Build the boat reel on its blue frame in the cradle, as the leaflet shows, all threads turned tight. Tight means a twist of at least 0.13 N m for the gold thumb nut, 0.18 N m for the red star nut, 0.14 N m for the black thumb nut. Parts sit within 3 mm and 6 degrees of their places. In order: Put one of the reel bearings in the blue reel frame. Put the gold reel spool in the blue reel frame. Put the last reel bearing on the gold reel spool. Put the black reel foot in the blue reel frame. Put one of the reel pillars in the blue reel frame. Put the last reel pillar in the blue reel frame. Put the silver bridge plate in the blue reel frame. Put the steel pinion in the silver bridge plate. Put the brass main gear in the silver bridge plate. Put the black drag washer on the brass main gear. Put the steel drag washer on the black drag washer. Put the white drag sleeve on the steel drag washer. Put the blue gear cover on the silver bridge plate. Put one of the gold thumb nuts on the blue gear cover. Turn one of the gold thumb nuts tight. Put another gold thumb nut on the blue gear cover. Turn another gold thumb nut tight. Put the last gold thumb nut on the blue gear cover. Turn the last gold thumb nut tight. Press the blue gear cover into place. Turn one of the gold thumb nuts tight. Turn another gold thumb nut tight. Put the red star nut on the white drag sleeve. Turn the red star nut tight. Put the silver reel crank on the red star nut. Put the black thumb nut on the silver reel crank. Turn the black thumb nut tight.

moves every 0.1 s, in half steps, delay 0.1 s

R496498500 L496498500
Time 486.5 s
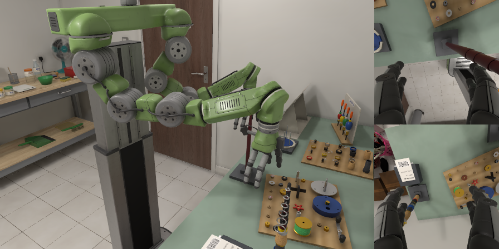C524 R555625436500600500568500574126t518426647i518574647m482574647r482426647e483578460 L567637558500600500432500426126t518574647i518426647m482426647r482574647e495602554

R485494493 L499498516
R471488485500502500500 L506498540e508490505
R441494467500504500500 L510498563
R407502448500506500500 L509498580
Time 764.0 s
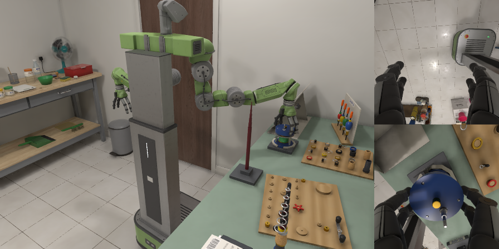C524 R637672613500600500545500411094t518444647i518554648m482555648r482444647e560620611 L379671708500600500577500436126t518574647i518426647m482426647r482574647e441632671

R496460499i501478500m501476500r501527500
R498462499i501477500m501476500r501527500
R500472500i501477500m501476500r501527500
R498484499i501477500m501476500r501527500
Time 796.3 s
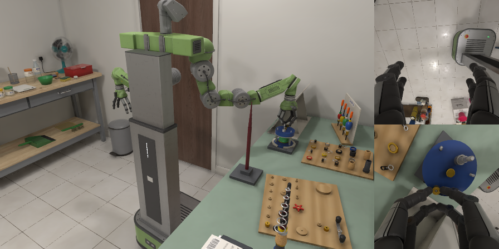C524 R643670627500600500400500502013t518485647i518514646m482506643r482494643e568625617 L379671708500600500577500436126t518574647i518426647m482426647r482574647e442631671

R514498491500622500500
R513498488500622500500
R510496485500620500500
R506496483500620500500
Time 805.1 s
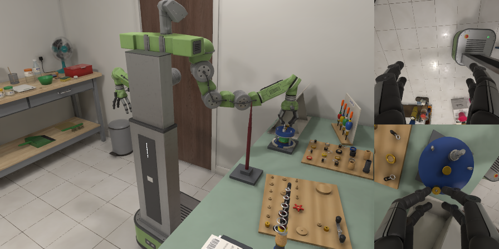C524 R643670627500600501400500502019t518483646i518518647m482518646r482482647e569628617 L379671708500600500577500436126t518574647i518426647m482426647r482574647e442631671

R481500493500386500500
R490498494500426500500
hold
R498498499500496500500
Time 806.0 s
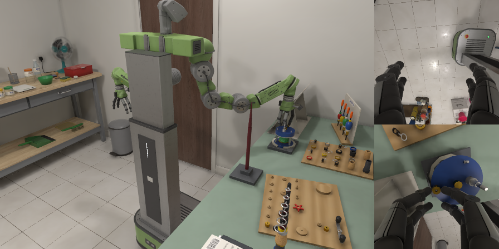C524 R640670626500600500426500432016t518484647i518516647m482516647r482484647e568632616 L379671708500600500577500436126t518574647i518426647m482426647r482574647e442631671

Rt500503498i500494497m500496498r500504498
Rt500507497i500489495m500492496r500509496
R498498499500508500500t500509496i500486494m500489495r500512495
R503498503500548500500r500509496
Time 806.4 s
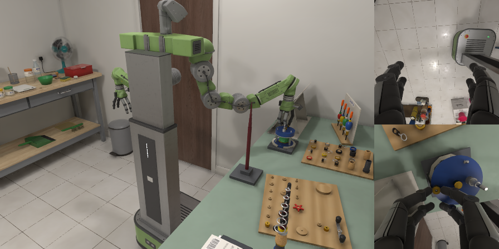C524 R640670626500600500426500433014t518485646i518515646m482511645r482489645e568632616 L379671708500600500577500436126t518574647i518426647m482426647r482574647e442631671

R510498506500592500500t500510496m500494498r500506498
R515496506498616499500
R516496502498622499500
R516498498501622498500
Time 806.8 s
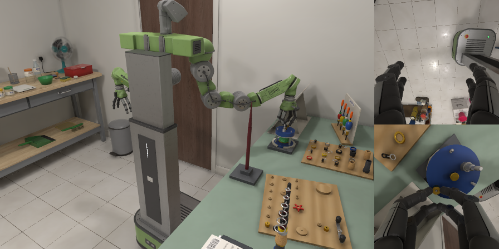C524 R643670627500600500400500491012t518486646i518514646m482507643r482494644e570627617 L379671708500600500577500436126t518574647i518426647m482426647r482574647e442631671

R516498493501622498500
R513498488500620500500
R511498487500620500500
R508500484500622500500t501506498i500489497m500497499r500503499
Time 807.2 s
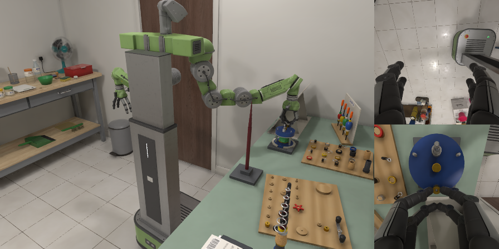C524 R646670625500600500429500571011t518487646i518514646m482507643r482494644e571621616 L379671708500600500577500436126t518574647i518426647m482426647r482574647e442631671

R505502482500622500500t501503499i500493498m500500501r500499500
R500504478500622500500t500501500i500494498m500498499r500502499
R495504479500622500500t500502500i500493498m500497499r500503499
R491504479500620500500t500503499i500492497m500495498r500505498e488492491
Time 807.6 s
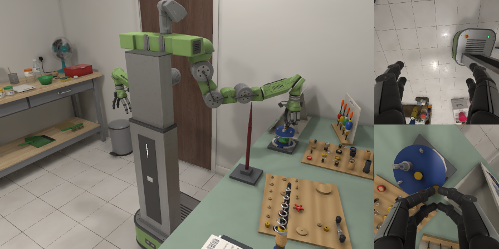C524 R648669623500600500498500600003t518491644i518510645m482507644r482493644e572617615 L379671708500600500577500436126t518574647i518426647m482426647r482574647e442631671

R488506480500620500500t500504499i500491497m500494498r500506498e488498493
R485506483500622500500
R484506487500614500500m500495498e483502494
R486506492500574500500t501501500i500495498m500499499r500501499e488508498
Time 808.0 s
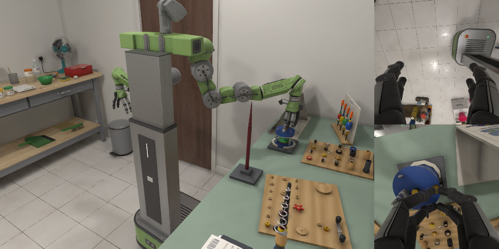C524 R646669619500600500582500557003t517491645i518510645m482506644r482494644e569614613 L379671708500600500577500436126t518574647i518426647m482426647r482574647e442631671

Rt501495501i500502500m500506501r500494501
Rt501491502i500508501m500511502r500489502
R496506499t501490503i500509502m500510503r500489503
Rt501489503i500510502r500492502
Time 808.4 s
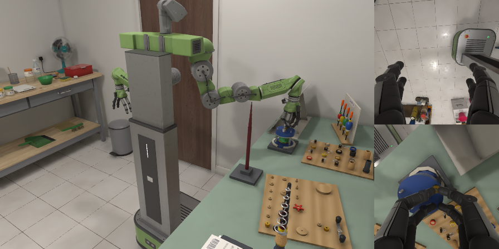C524 R645669618500600500593499538006t518490644i518513645m482513645r482488645e568615613 L379671708500600500577500436126t518574647i518426647m482426647r482574647e442631671

R496506500500492500500t500488504i500504501
R499506502500454500500t500487504i500501500
R508500507500412500500t500496501i500499500m500501500
R510496513498390499500t500502500
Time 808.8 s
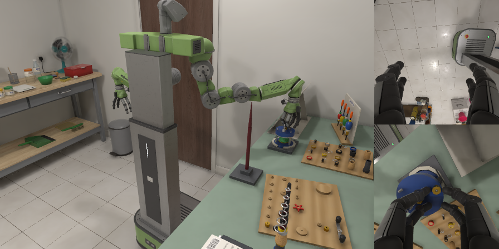C524 R646670618500600500583500556025t518478648i518519647m482517647r482482647e569616613 L379671708500600500577500436126t518574647i518426647m482426647r482574647e442631671

R509498514498386499500t500504499
R505498515500386500500t500504499
R501496515500386500500
R496496516501386498500e503524508
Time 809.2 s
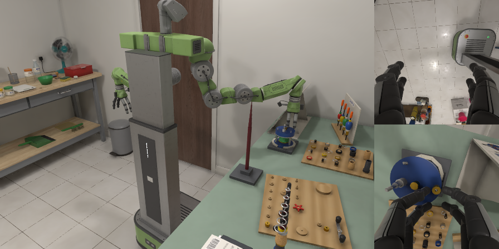C524 R648670621500600500526500597021t519481647i518518647m482518647r482482647e571618615 L379671708500600500577500436126t518574647i518426647m482426647r482574647e442631671

R494498517501386498500e502528507 Le499502502
R490500515500386500500
R488498515500386500500
R485500511500388500500
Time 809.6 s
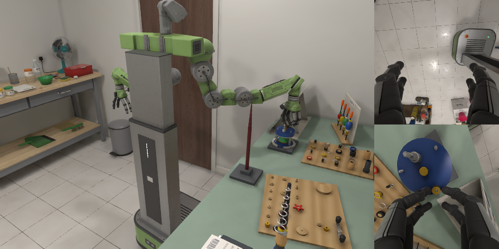C524 R647670625500600500447500585020t519482647i518518647m482518647r482482647e572623616 L379671708500600500577500436126t518574647i518426647m482426647r482574647e442631671

R486498509500396500500
R490498505500432500500
hold
R496498499500496500500
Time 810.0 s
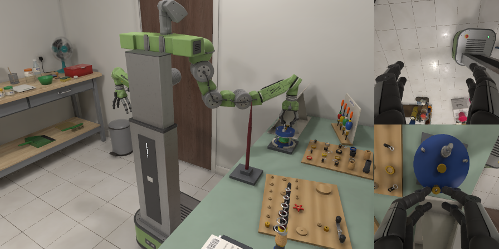C524 R645670626500600500405500532020t519482647i518518647m482518647r482482647e570626617 L379671708500600500577500436126t518574647i518426647m482426647r482574647e442631671

hold
hold
R497500501
R497502501t500503500i500497500m500497500r500503500
Rt500505500i500495500m500494500r500505500
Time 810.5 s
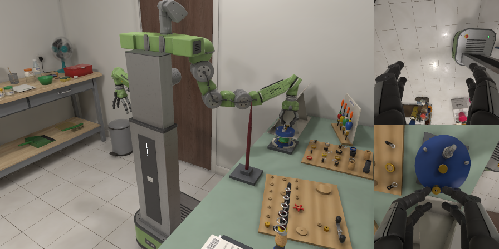C524 R644670626500600500405500530020t519482647i518518647m482518647r482482647e570626617 L379671708500600500577500436126t518574647i518426647m482426647r482574647e442631671

Rt500505500r500505500
R498498499t500499500i500495500m500494500r500505500
Ri500500499m500494500r500505500
Rm500494500r500505500
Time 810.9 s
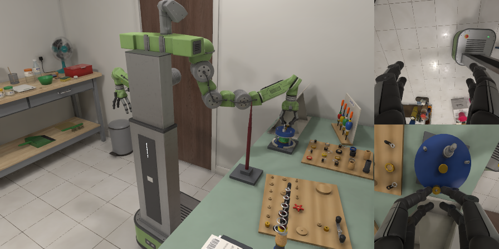C524 R644670627500600500405500530015t519484647i518515647m482512647r482487647e570627617 L379671708500600500577500436126t518574647i518426647m482426647r482574647e442631671

Rm500494500r500505500
Rt500501500m500495500r500506500
Rt500502499i500499500m500498499r500502499
Rt500508497i500490497m500490495r500510495
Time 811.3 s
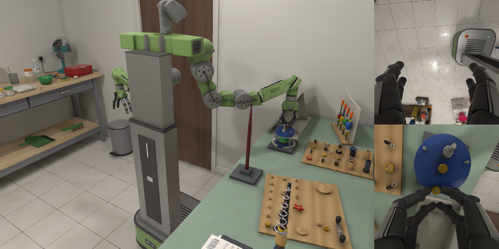C524 R644670627500600500405500530017t519483647i518516646m482506647r482492647e570627617 L379671708500600500577500436126t518574647i518426647m482426647r482574647e442631671

Rt500514495i500481493m500481490r500518491
Rt500517493i500477490m500477487r500522488
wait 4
R498498499500506500500
R501498496500532500500
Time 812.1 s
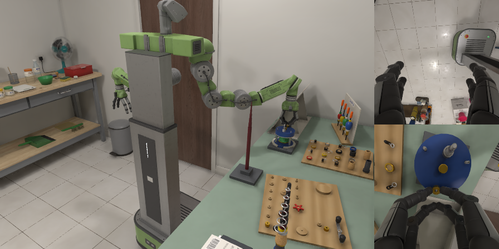C524 R644671627500600500405500530012t518486646i518514646m482504646r482494646e570627617 L379671708500600500577500436126t518574647i518426647m482426647r482574647e442631671

R507498494500562500500
R508496495500576500500
R508496495501574498500t500513494i500480491m500481489r500519490
R504498495500548500500t500508497i500487495m500487494r500513494
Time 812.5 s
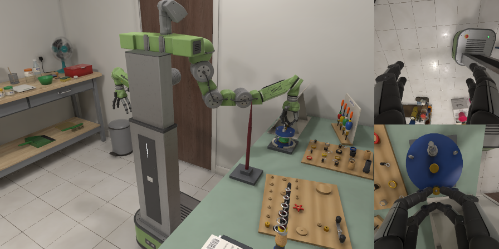C524 R646670626500600500426500567012t518486646i518514646m482504646r482494646e571624617 L379671708500600500577500436126t518574647i518426647m482426647r482574647e442631671

Rt500509497
Rt501510496i500485494m500485493r500515493
Rt501512495i500483493m500483491r500517492
Rt501510496i500486494m500486493r500514493
Rt500503499i500495498m500495498r500505498
Rt500499500i500501500m500501500r500499500
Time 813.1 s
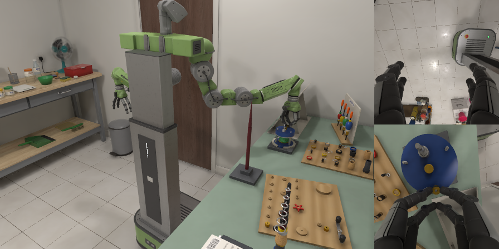C524 R647670625500600500436500577015t518484647i518515646m482506647r482493646e572623616 L379671708500600500577500436126t518574647i518426647m482426647r482574647e442631671

Rt500498500i500501500m500501500r500499500
Rt500498500i500502500m500502500r500498500
Rt500498500i500502500m500502500r500498500
Rt500496500i500504500m500504500r500496500
Rt500498500r500496500
Rt500500499i500502500m500509500r500492500
Rt500502500i500499500m500508500
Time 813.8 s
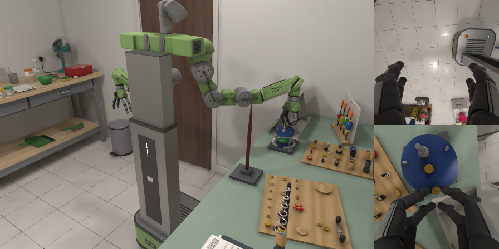C524 R647671625500600500436500577022t518480647i518518646m482509647r482489646e572623616 L379671708500600500577500436126t518574647i518426647m482426647r482574647e442631671

R496498499501496498500m500507500
R495496502501470498500r500497500
R491496507500440500500
R486498508500422500500e498522506 Le500498500
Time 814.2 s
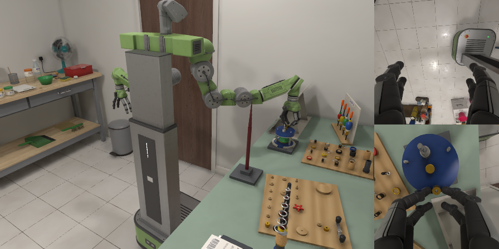C524 R646670625500600500430500571020t518482647i518518646m482517647r482483646e571623616 L379671708500600500577500436126t518574647i518426647m482426647r482574647e442631671

R487500506498424499500t500503500i500498500m500497500r500503500
R490500503500452500500t500505500i500496500m500495500r500505500
R496498500500482500500t500505500m500495500
Rt501500500i500496500m500495500r500505500
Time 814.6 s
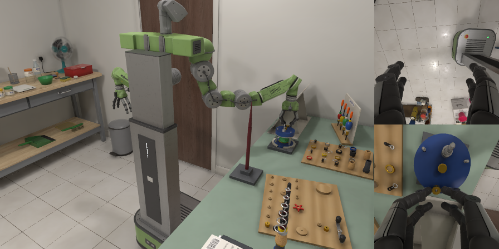C524 R644670627500600500405500530015t518484647i518516646m482515647r482485646e570627617 L379671708500600500577500436126t518574647i518426647m482426647r482574647e442631671

Rt500499499i500501500m500494500r500505500
Rr500505500
Rm500494500r500505500
Rm500494500r500505500
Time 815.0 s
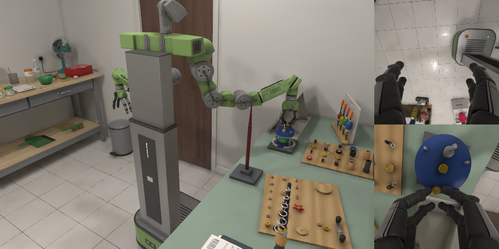C524 R644670627500600500404500530017t518483647i518516647m482510647r482490647e570627617 L379671708500600500577500436126t518574647i518426647m482426647r482574647e442631671

Rr500505500
Rt500508497i500488496m500489494r500511495
Rt500516493i500476489m500478486r500522487
Rt501500500i500498499m500495498r500504498
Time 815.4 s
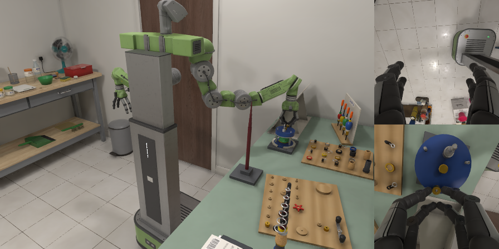C524 R645670626500600500405500530015t518484646i518516646m482506647r482493647e570627617 L379671708500600500577500436126t518574647i518426647m482426647r482574647e442631671

Rt500508497i500488495m500484493r500515493
Rt500516493i500477489m500474485r500526486
Rt500521490i500470484m500467479r500532480
Rm500468479
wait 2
R498498499500504500500
R501498498500526500500
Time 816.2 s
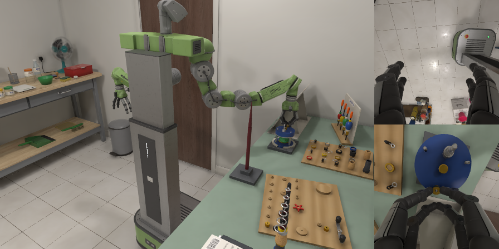C524 R645670626500600500405500530011t518486646i518514646m482504646r482495646e570627617 L379671708500600500577500436126t518574647i518426647m482426647r482574647e442631671

R503498497500550500500
R506498496500564500500
R505498493500562500500
R501498496500540500500
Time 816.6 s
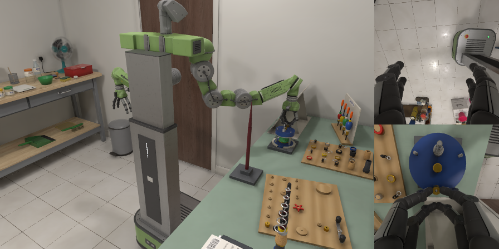C524 R646671626500600500421500561011t518486646i518514646m482504646r482495646e571624617 L379671708500600500577500436126t518574647i518426647m482426647r482574647e442631671

hold
hold
hold
R499496502t500516492i500477488m500474484r500526485
Rt500506497i500491496m500489495r500511495
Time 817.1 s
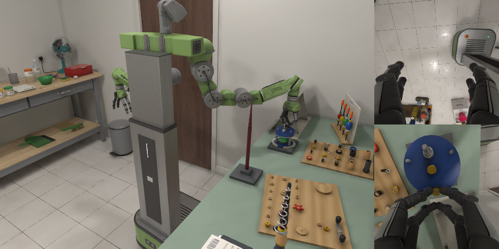C524 R646671625500600500429500570011t518486645i518513646m482505646r482494646e571624617 L379671708500600500577500436126t518574647i518426647m482426647r482574647e442631671

Rt500499500i500501500m500501500r500499500
Rt500499500
Rt500499500i500501500m500501500r500499500
Rt500498500i500501500m500502500r500498500
Rt500497500i500503500m500503500r500497500
Rt500497499
Rt500498500m500503500r500497500
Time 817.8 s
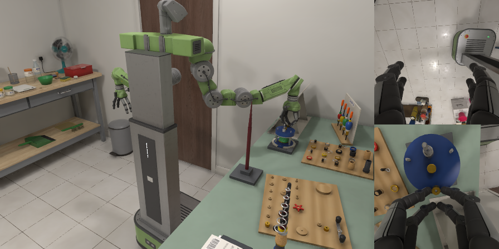C524 R646670626500600500428500570019t518482646i518517646m482508647r482491647e571624617 L379671708500600500577500436126t518574647i518426647m482426647r482574647e442631671

Rm500508499r500492499
R496498499501498498500t500501501i500499501m500509500r500493500
R495498502501476498500t500502501i500499501r500494500
R492496505500452500500
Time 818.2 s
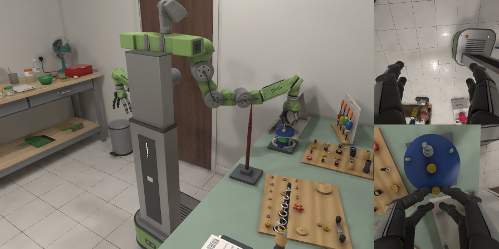C524 R646670626500600500428500569022t518481646i518518646m482514646r482485646e571624617 L379671708500600500577500436126t518574647i518426647m482426647r482574647e442631671

R491498507500438500500
R490500505500438500500t500502500i500497500m500497500r500502500
R491500501500458500500t500505500i500494500m500494500r500505500
Rt500505500
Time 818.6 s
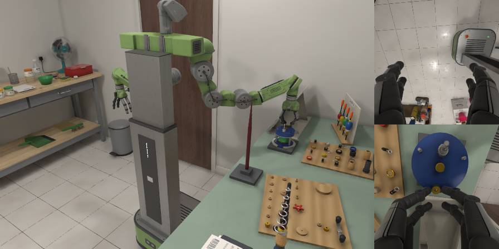C524 R645670627500600500407500537018t518483647i518517647m482518647r482483646e570626617 L379671708500600500577500436126t518574647i518426647m482426647r482574647e442631671

R498498499t500500499i500497500m500494500r500505500
R498498499500500500500t500499499i500499499m500494499r500505500
Rm500494500r500505500
Rm500494500r500505500
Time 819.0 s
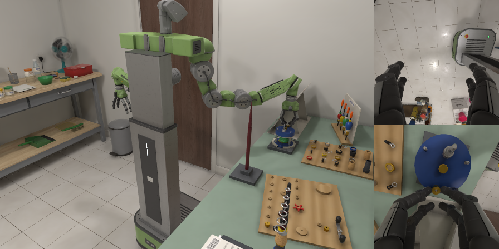C524 R644670627500600500404500530016t518483646i518515647m482510647r482489647e570626617 L379671708500600500577500436126t518574647i518426647m482426647r482574647e442631671

R498498499m500495500r500505500
Rt500503499i500494498m500495498r500505498
Rt500514495i500479491m500481490r500519490
Rt500523489i500466481m500469479r500531479
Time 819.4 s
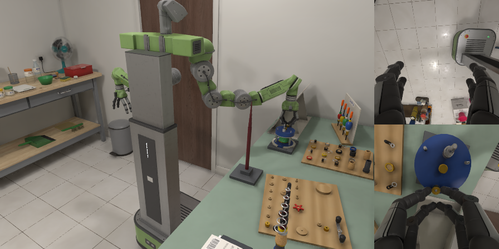C524 R644670627500600500405500530013t518484646i518514647m482505646r482494646e570626617 L379671708500600500577500436126t518574647i518426647m482426647r482574647e442631671

Rt500526486i500462476m500465474r500535475
hold
Rt500526486i500462476m500465475r500535476
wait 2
R498496499500502500500
R501498498500524500500
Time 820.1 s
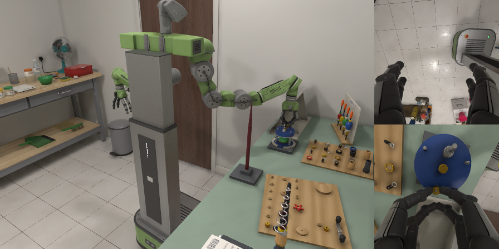C524 R645671627500600500405500530011t519486645i518513646m482504645r482495645e570627617 L379671708500600500577500436126t518574647i518426647m482426647r482574647e442631671

R505498498500548500500
R507496494500562500500
R505496493500562500500
R501498496498542499500
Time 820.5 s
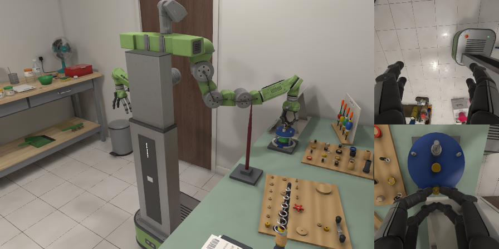C524 R646671626500600500420499560011t518486645i518513646m482504645r482495645e571624617 L379671708500600500577500436126t518574647i518426647m482426647r482574647e442631671

hold
R498496499
hold
Rt501521490i500469482m500471481r500529482
Rt500508497i500487495m500488494r500512494
Rt500499500i500500501m500501500r500500501
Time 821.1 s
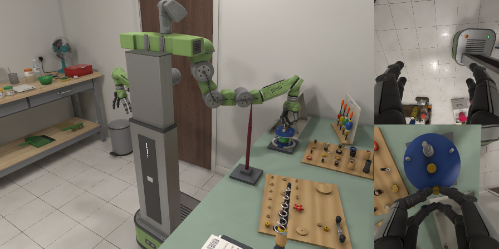C524 R646671626500600500428500570011t518486646i518513646m482504645r482494645e571623617 L379671708500600500577500436126t518574647i518426647m482426647r482574647e442631671

Rt500499500i500501500r500499500
Rt500498500i500501500m500501500r500498500
Rt500498499i500501499m500501499r500498499
Rt500497499i500502499m500502499r500498499
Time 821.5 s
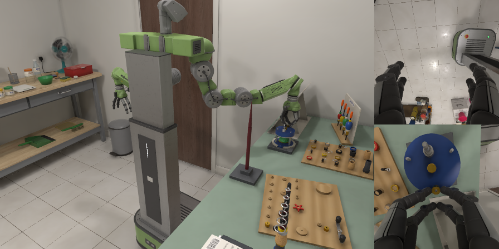C524 R646670626500600500428500570016t518483646i518515647m482507646r482492646e571623617 L379671708500600500577500436126t518574647i518426647m482426647r482574647e442631671

Rt500498500i500502499
Rt500500501
Rt500502501m500506501r500494501
Rm500509501r500492501
Rt501501500
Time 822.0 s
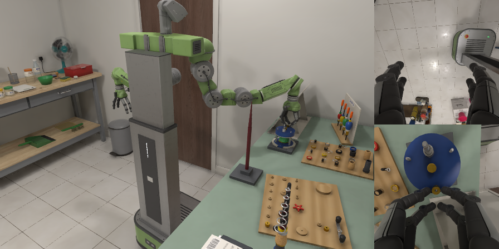C524 R646670626500600500428500570019t518482646i518517646m482509645r482490645e571623617 L379671708500600500577500436126t518574647i518426647m482426647r482574647e442631671

Rm500506501
Rt501499500i500501500
Rr500499500
R497496501
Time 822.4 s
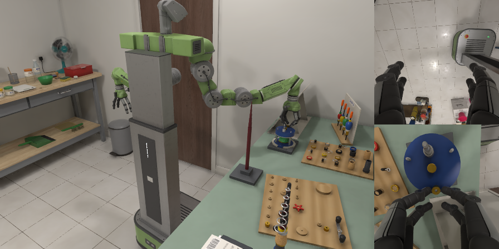C524 R646670626500600500428500570019t519482646i518518646m482518647r482483646e571623617 L379671708500600500577500436126t518574647i518426647m482426647r482574647e442631671

R497482501
R496464499500502500500t500497501i500503501m500503500r500497501
R482448495501510498500
R463444490500520500500r500497500
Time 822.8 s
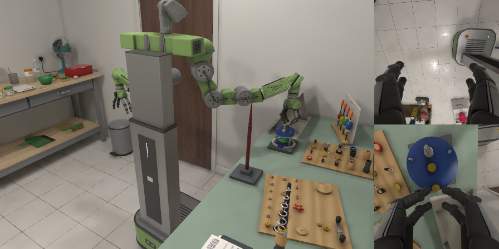C524 R645664625500600500430501572024t519480647i518520647m482519647r482481647e571620617 L379671708500600500577500436126t518574647i518426647m482426647r482574647e442631671

R433456480502540501500t500499500i500501500r500498500
R402472471502560501500
R384490466501570503500
R386502469499570502500e397512484
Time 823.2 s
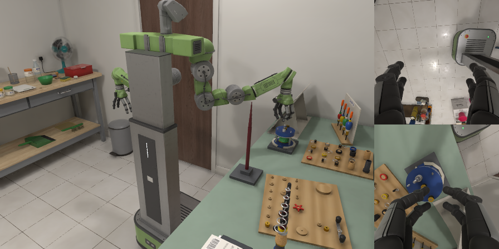C524 R628658620501600500461500592025t519479647i518521647m482521647r482479647e554618613 L379671708500600500577500436126t518574647i518426647m482426647r482574647e442631671

R411524476499556502500e423536489 Le499500502
R442540484500536504500e451548494 Le500496500
R472534489500518504500
R490518494
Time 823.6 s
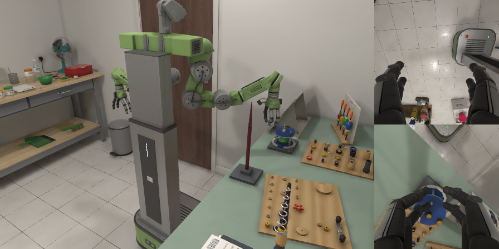C524 R615664616501600500489500599025t519479647i518521647m482521647r482479647e542626612 L379671708500600500577500436126t518574647i518426647m482426647r482574647e442630671

R498504499
hold
hold
hold
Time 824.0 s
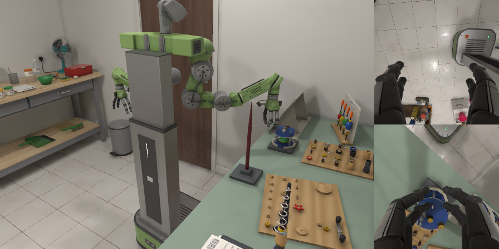C524 R615664616500600500489500599025t519479647i518521647m482521647r482479647e542626612 L379671708500600500577500436126t518574647i518426647m482426647r482574647e442630671

B499501497
B493508488
B485518473
B476529458
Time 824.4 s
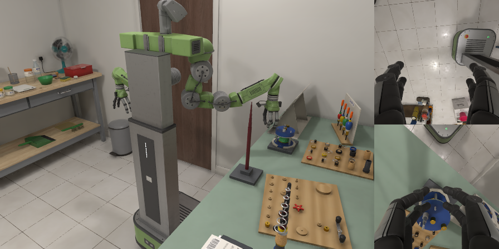C524 R613665613499600500492500600025t519479647i518521647m482521647r482479647e540626611 L379670710499600500576500434126t518574647i518426647m482426647r482574647e441630671

B469537446
B463545437
B460550430
B459552427
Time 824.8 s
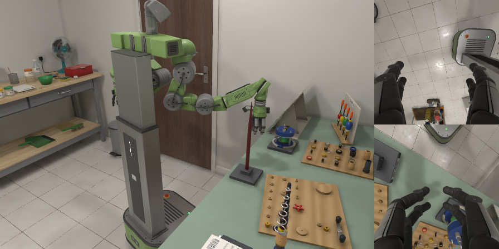C524 R582664586500600500510500599025t519479647i518521647m482521647r482479647e510626597 L370671725500600500562500422126t518574647i518426647m482426647r482574647e425630676

B460551427
B462548431
B466543437
B471536448
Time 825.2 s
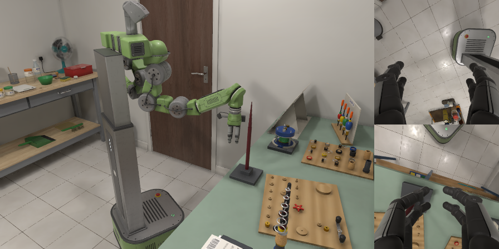C524 R546664565500600500530500595025t519479647i518521647m482521647r482479647e478626590 L367671744500600500545500411126t518574647i518426647m482426647r482574647e410630684

B478527461
B486516476
B495505489
B505495491
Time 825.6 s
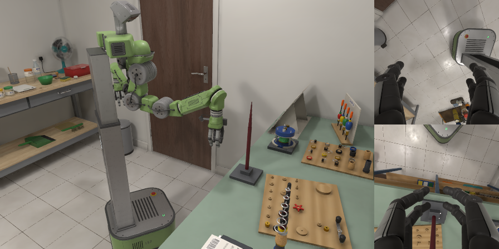C524 R530663559501600500538500593025t519479647i518521647m482521647r482479647e465626589 L365671752500600500538499407126t518574647i518426647m482426647r482574647e405630688

B514484483
B523473470
B530464460
B535458451
